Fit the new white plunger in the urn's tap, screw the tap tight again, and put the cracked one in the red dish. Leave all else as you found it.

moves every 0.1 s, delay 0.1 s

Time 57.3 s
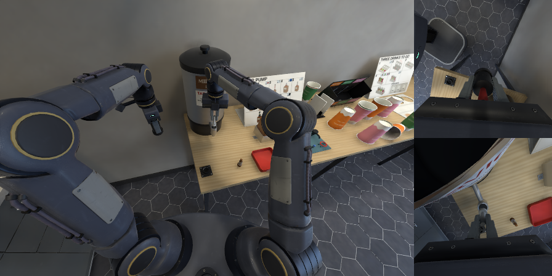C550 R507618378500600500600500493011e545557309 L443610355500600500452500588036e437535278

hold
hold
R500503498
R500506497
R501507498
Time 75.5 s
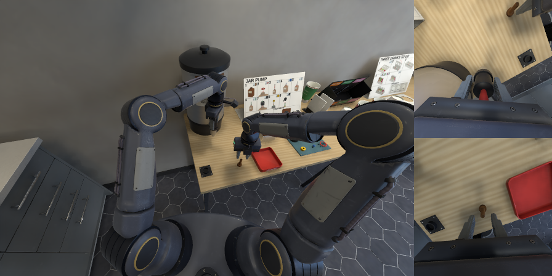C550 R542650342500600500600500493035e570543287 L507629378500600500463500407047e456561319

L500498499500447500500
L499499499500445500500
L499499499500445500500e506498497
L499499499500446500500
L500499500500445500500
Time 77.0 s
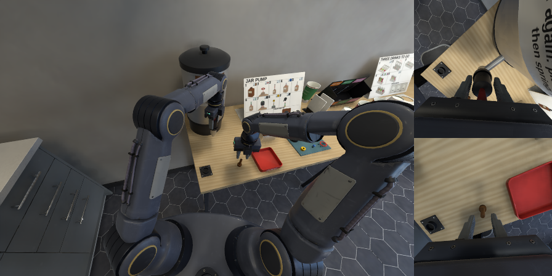C550 R542650342500600500600500493035e570543287 L507628378500600500541500591047e470555310

L499499498500448500500
L500499499500470500500
L500499499500489500500
L499499499
L499499499501500500460
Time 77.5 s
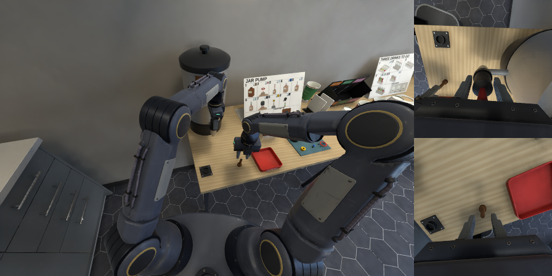C550 R542650342500600500600500493035e570543287 L507628378500600500481501598047e474555308

L499499499501501500460
L499499499500501500460
hold
L499500500500500500463
hold
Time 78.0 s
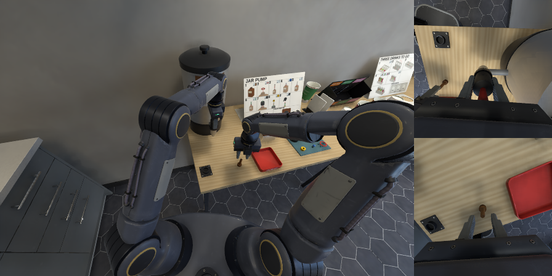C550 R542650342500600500600500493035e570543287 L507628378500600500482500598036e474555308

L499500500500504500500
L499500500500523500500
L499500500500544500500
L499500500500553500500
L499500500500555500500
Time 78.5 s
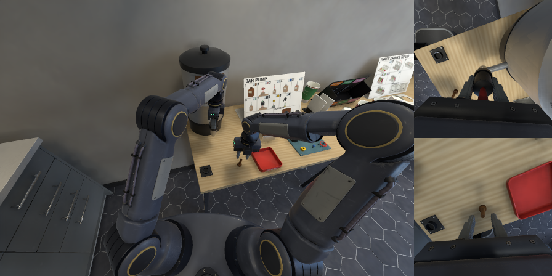C550 R542650342500600500600500493035e570543287 L507628378500600500526500596036e472555309

L500500500500555500500
L500500501500555500500
L500500501500556500500
L500500501500557500500
L500500501501556500500
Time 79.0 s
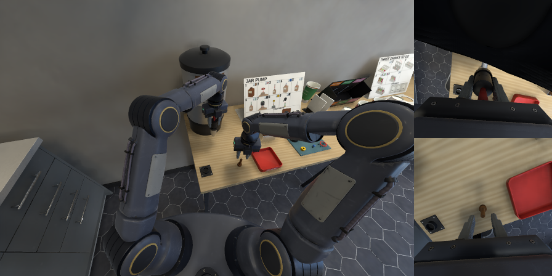C550 R542650342500600500600500493035e571543287 L507628378500600500596500526036e467556313

L500500501501556500500
L501500501500555500500
L501500500500555500500
L501500500500556499500
L501500500500556499500
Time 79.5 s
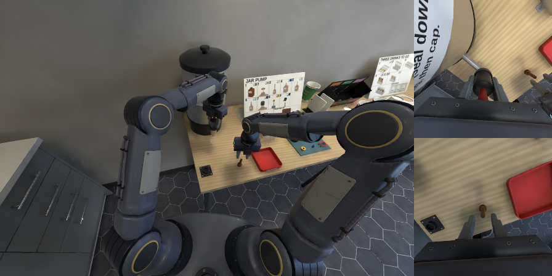C550 R542650342500600500600500493035e571543287 L507628378500600500571500430036e462558316

L501500500500556499500
L501500500500556499500
L501500500500556499500
L501500499500552500510
L501500499500532500500
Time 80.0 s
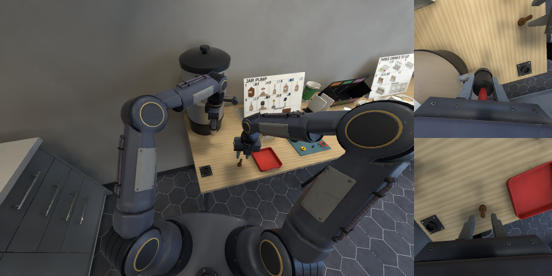C550 R542650342500600500600500493035e571543287 L507628378500600500476500403036e457560318

hold
L501500499500502499500
hold
hold
L500499499500497500500
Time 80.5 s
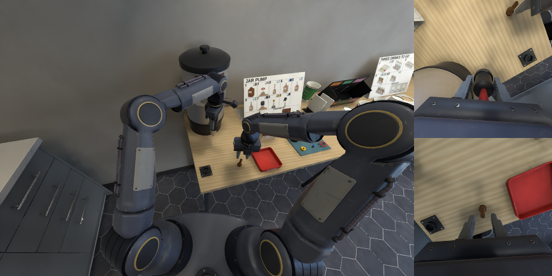C550 R542650342500600500600500493035e570543287 L507628378500600500457500410046e456560319

L500499499500477500500
L500499499500456500500e505500499
L499499499500447500500
L499499499500445500500
L500499499500446500500
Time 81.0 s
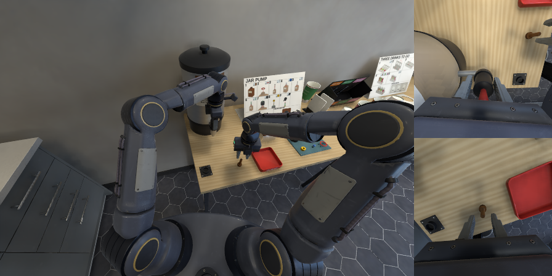C550 R542650342500600500600500493035e570543287 L507628378500600500521500402046e458559318

L500499499500445500500
L499500499500446500500
L499499499500445500500
L499499499500445499500
L499499499500445499500
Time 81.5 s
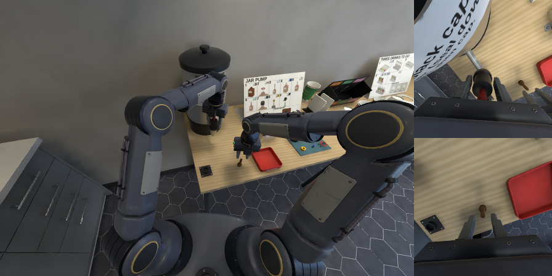C550 R542650342500600500600500493035e570543287 L507628378500600500595500469046e463557315

L499499499500445500500
L499499499500445500500
L499500499500445500500
L499500499500446500500
L499499499500446500500
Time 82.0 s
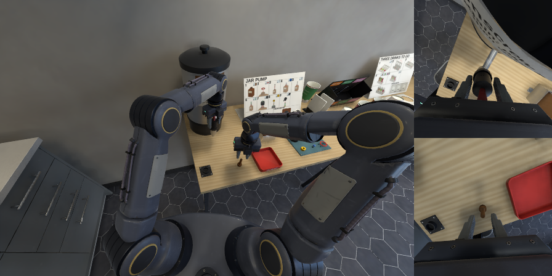C550 R542650342500600500600500493035e570543287 L507628378500600500574500567046e468556312

L500499499500445500500
L500499499500445500500
L499499498500450500500
L499499498501468500500
hold
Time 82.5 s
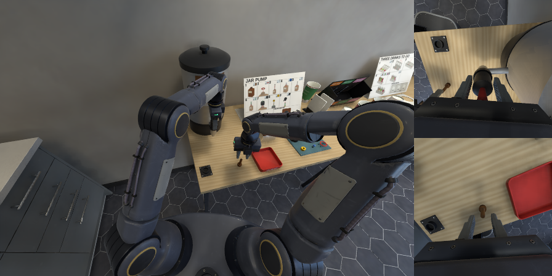C550 R542650342500600500600500493035e570543287 L507628378500600500486500599046e473555309

L499499499500499500500
hold
L499500499500500500460
L499499499500500500460
L499499499500500500460
hold
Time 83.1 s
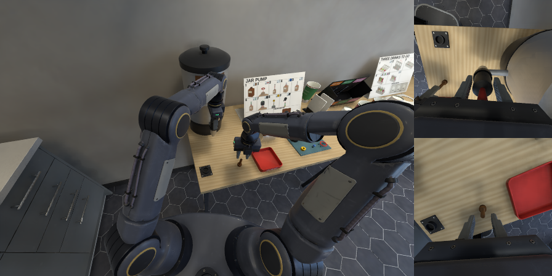C550 R542650342500600500600500493035e570543287 L507628378500600500481500598046e474555308

hold
L500499500500501500463
L500499500500504500500
L500499500501523500500
L500500500501544500500
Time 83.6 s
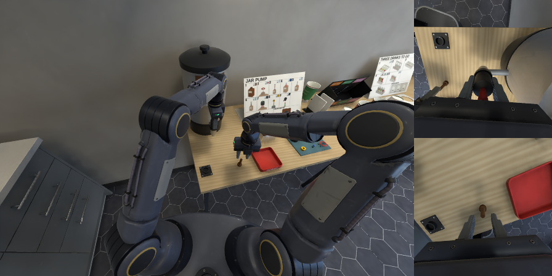C550 R542650342500600500600500493035e570543287 L507628378500600500489500599036e474555309

L500500500500553500500
L500500500500556500500
L500500500501555500500
L500500501500555500500
L500500501500556500500
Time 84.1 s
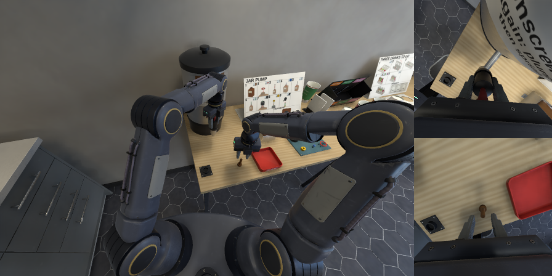C550 R542650342500600500600500493035e571543287 L507628378500600500577500563036e469555311

L500500501500556499500
L501500501500555499500
L501500500500555500500
L501500500500556499500
L501500500500556499500
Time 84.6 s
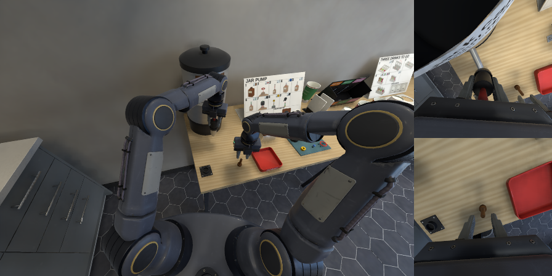C550 R542650342500600500600500493035e571543287 L507628378500600500594500465036e464557314

L501500500500556500500
L501500500500556500500
L501500500500555499500
L501500500500556500500
L501500499500557500500
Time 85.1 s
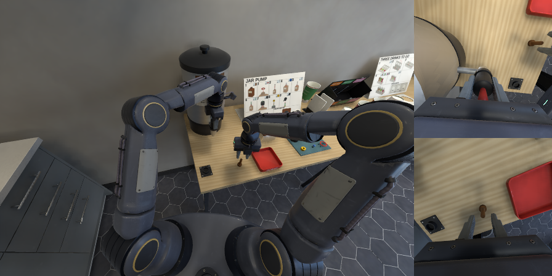C550 R542650342500600500600500493035e571543287 L507629378500600500516500401036e459559317

L501500499500552500511
L501499499500533500500
hold
L500500499500502500500
L500500499500497500500
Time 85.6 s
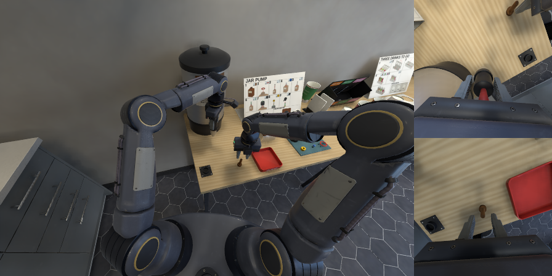C550 R542650342500600500600500493035e570543287 L507629378500600500457500410047e456561319

L500499499500477500500
L500499499500456500500
L499499499500447500500
L499499499500445500500
L500499499500444499500e506498498
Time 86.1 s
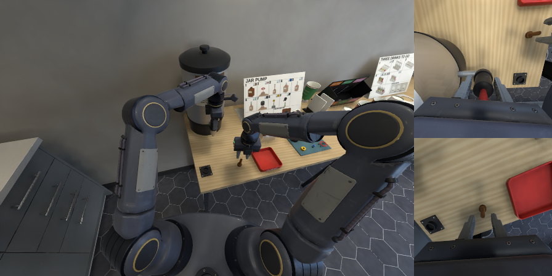C550 R542650342500600500600500493035e570543287 L507629378500600500521500402047e458559318

L500499499500446499500
L499499499500446500500
L499499499500446500500
L499499499500445500500
L499500499500445500500
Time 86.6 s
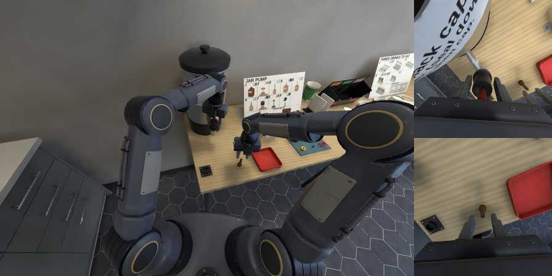C550 R542650342500600500600500493035e570543287 L507629378500600500595500470047e462557315

L499500499500446500500
L499499499500444500500
L499499499500445500500
L500499499500445500500
L499500499500446500500
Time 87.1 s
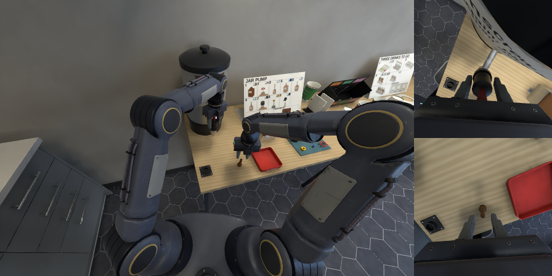C550 R542650342500600500600500493035e570543287 L507629379500600500574500568047e468556312

L499499499500446500500
L499499499501446500500
L499499498501448500500
L499499498500468500500
L499499499500489500500
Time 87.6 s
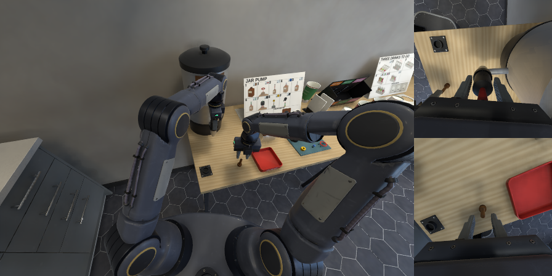C550 R542650342500600500600500493035e570543287 L507629378500600500485500599047e474555309

hold
L500500499500500500460
L500499499500501500460
L499499499500501500460
L499499499500500500500
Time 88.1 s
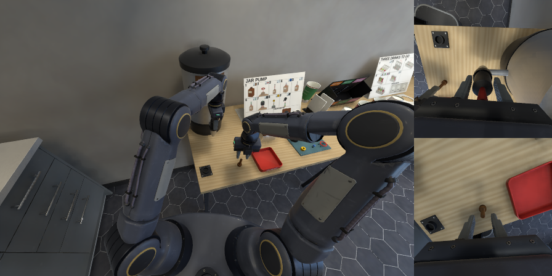C550 R542650342500600500600500493035e570543287 L507629378500600500482500598047e474555308

hold
L499500500501500500463
L499500500500504500500
L499500500500523500500
L499500500501544500500
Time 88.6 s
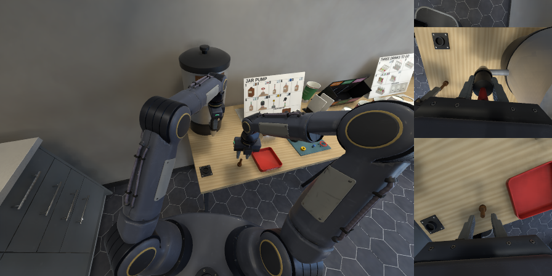C550 R542650342500600500600500493035e570543287 L507629378500600500489500599036e474555309

L499500500500553500500
L499500501500555500500
L500500501500554500500
L500500501500555500500
L500500501500555499500
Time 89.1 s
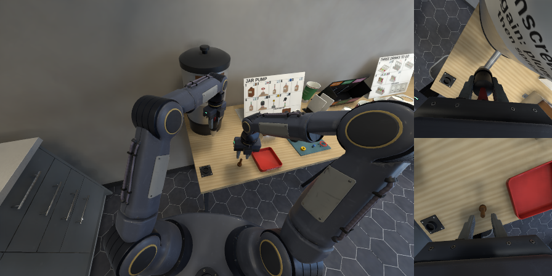C550 R542650342500600500600500493035e571543287 L507629378499600500578501563036e469556312

L500500501500556499500
L500500501500555500500
L501500501500555499500
L501500501500556499500
L501500501500556499500
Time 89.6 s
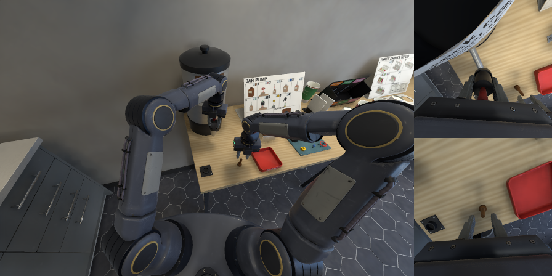C550 R542650342500600500600500493035e571543287 L507629378499600500594500465036e464557315

L501500501500556499500
L502500501500556500500
L502500500500556500500
L502500500500555499500
L502500500500555500500
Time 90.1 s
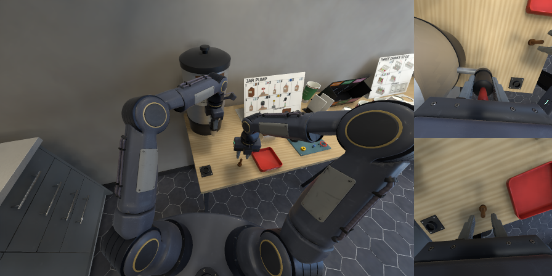C550 R542650342500600500600500493035e571543287 L507629378500600500515500401036e459559318

L502500500500551500500
L502500499500533500500
hold
L502500499499502500500
hold
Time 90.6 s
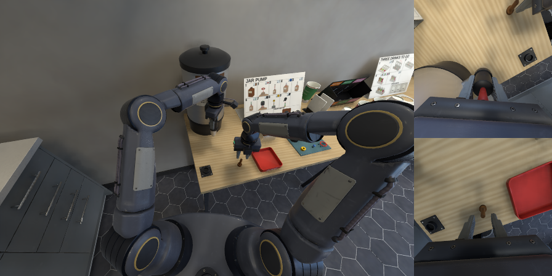C550 R542650342500600500600500493035e571543287 L507629378500600500458500409036e456561319

hold
L502500499500500500511
hold
hold
hold
L500499499500496500500
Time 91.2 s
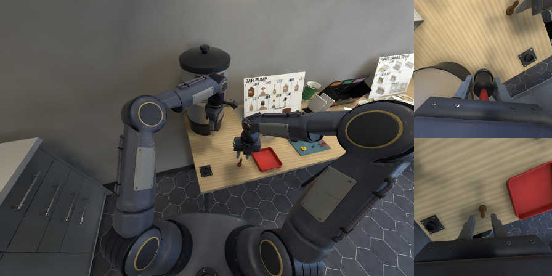C550 R542650342500600500600500493035e570543287 L507629378500600500457500410047e456561319

L499499499500477500500
L499499499500456500500e504499499
L500499499500447500500
L499499499500446500500
L499499499500446500500
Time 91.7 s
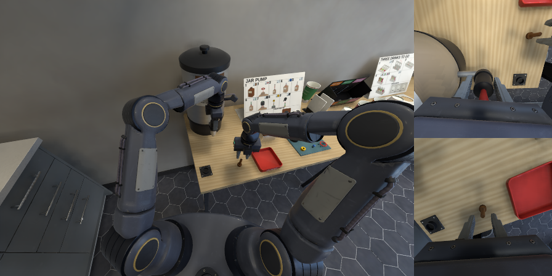C550 R542650342500600500600500493035e570543287 L507629378500600500522500402047e458560318

L500499499500446500500
L500499499501445500500
L499499499501445500500
L499499499500445499500
L499500499500446499500
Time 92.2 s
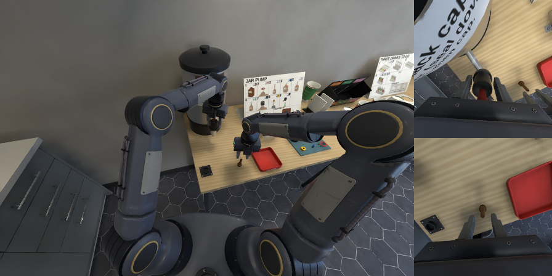C550 R542650342500600500600500493035e570543287 L507629379500600500595500470047e463557315

L499500499500445500500
L499499499500446500500
L499499499500446500500
R499501499500500500495 L499499499500446500500
R499509499 L499500499500445500500
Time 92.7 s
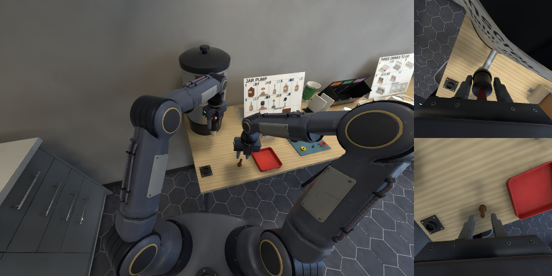C550 R542650342500600500600500493035e570543287 L507629379500600500574500567047e468556312

R500519499 L500499498500444500500
R501522498e502509514 L500499498500446500500
R500519498 L499499499500450500500
R499512498 L499499499501468500500
R499503499 L499499499501490500500
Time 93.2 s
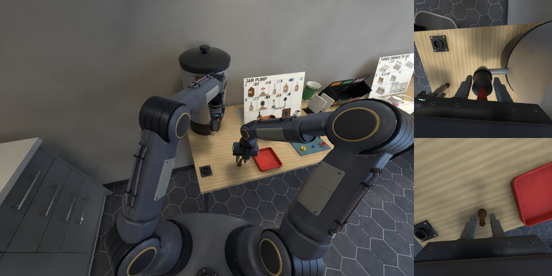C550 R542659342500600500600500493030e570546292 L507629378500600500485500599047e474555309

L499499498500499500500
R500499499500500500470 L499500499500500500460
L499500499500500500460
L499499499500500500460
hold
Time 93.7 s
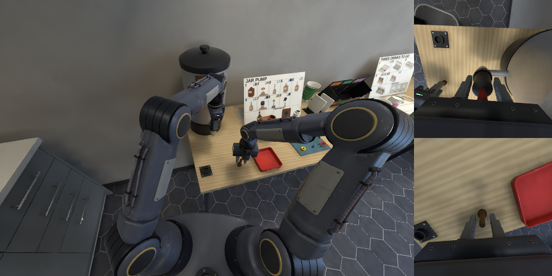C550 R542660342500600500600500493030e570547293 L507629378500600500481500598047e474555308

L500499499500501500460
hold
R499497500 L500499500500504500500
R500485500 L500499500500523500500
R504472500 L500499500500544500500
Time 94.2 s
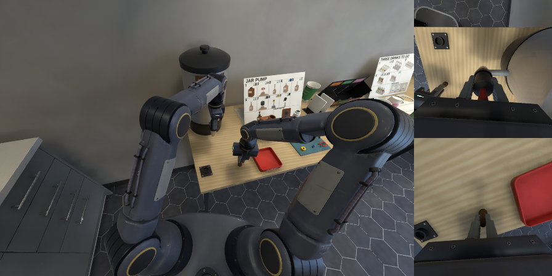C550 R542659342500600500600500493011e570547293 L507629378500600500489500599036e474555309

R518467503 L500499500500553500500
R533470506 L500499501500554500500
R544480509 L500499501500556500500
R551492510 L500499501500557499500
R553499511 L500499501500556499500
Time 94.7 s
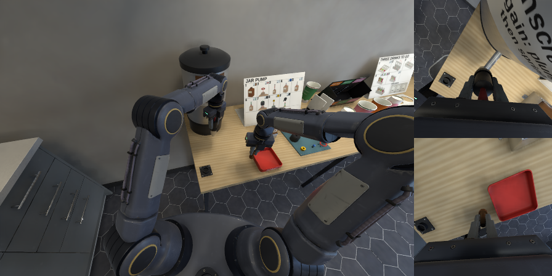C550 R558645346500600500600500493011e576543283 L507629378500600500578500563036e469556312

R550501510 L500499501500555500500
R538506507 L501499501500556500500
R523511504 L501499501500557500500
R510509501 L501499501500556500500
R503503500 L501499501500556499500
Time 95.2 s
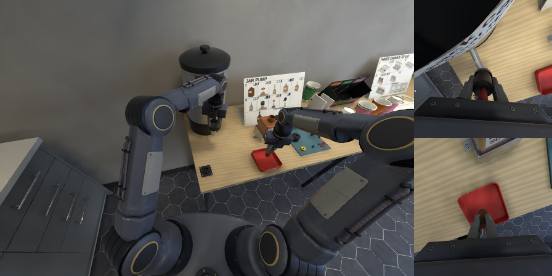C550 R578648349500600499600500493011e582546284 L507629378500600500593500464036e464557315

L501499501500556499500
L501499500500555500500
L502499500500556500500
L502499500500555499500
L502499500500556499500
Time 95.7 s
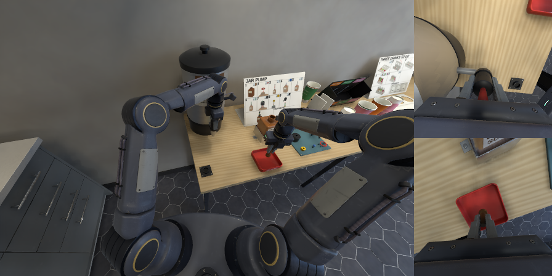C550 R579648350500600500600500493011e583547284 L507630378499600500516500401036e459559318

L502499500500552500500
L502499500500534500500
L500499500500513500500
hold
hold
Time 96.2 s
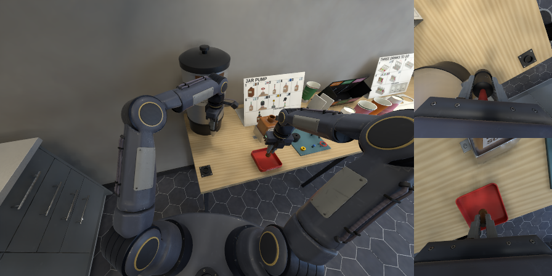C550 R579648350500600500600500493011e582546284 L507630378499600500459500409036e456561320

R499508499
R499517499
R499519499
R499517499
R500513499
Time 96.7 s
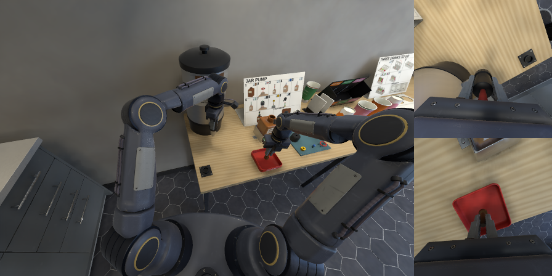C550 R578655349500600500600500493011e583548287 L507630378500600500459500409036e456561320

R500509499
R499504499
hold
R499500500
hold
R499500499500500500529 L499499501500502499522
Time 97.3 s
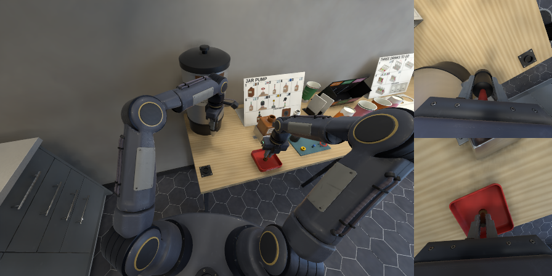C550 R578659350500600500600500493011e583550290 L507630378500600500459500409036e456561320

hold
L499499501500502500500
hold
hold
hold
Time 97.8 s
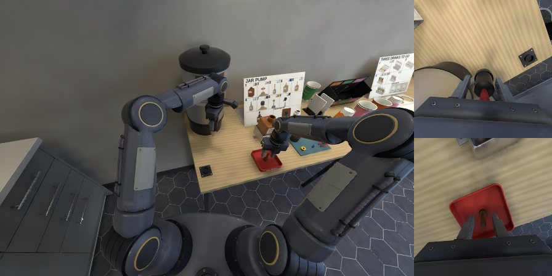C550 R578659349500600500600500493040e583550289 L507630378500600500458500409058e456561320

R500497499 L499497498
R500487499 L499486498
R499476499 L499472499
R499464497 L499458498
R500458493 L498452496
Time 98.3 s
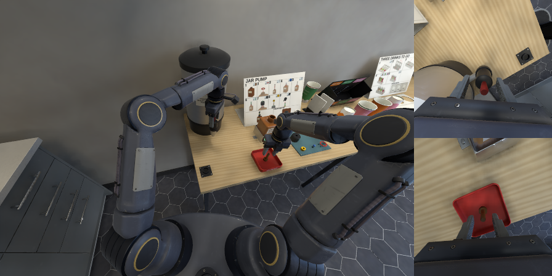C550 R578652349500600500600500493040e583548286 L507621378500600500457500410058e456560318

R501457484 L490457486
R502461476 L480470474e476480482
R502463470 L471481465
R502466469 L467490459
R503473474 L466494457
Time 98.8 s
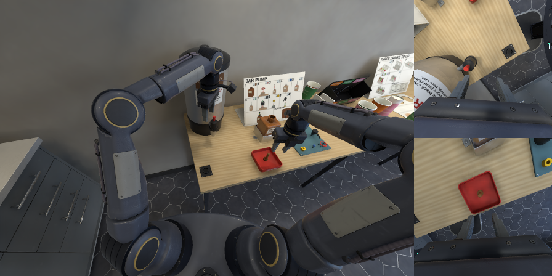C550 R580630338500600500600500493040e581540269 L498604366500600500457500410058e448550310

R502482482 L468495459
R501491491 L474496466
L482497476
R500499500 L490498487
hold
